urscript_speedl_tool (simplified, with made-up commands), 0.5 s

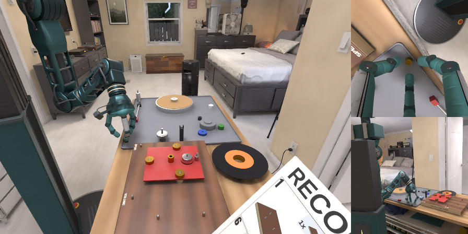R -197 383 585, 0 100 0, -48 0 88, 35, tips 0 -25 153, 23 13 152, -23 13 153. Base. Camera 423, 0 47 88, 100 1 0

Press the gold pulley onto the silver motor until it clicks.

speedl(in_tool([0.003, 0.001, 0.036, -0.01, 0.00, 0.00]), a=5)
rq_move(211)
set_thumb([0.000, 0.002, 0.000])
set_index([-0.003, -0.003, 0.000])
set_middle([0.003, -0.002, 0.000])
set_base([0.000, 0.000, 0.000])
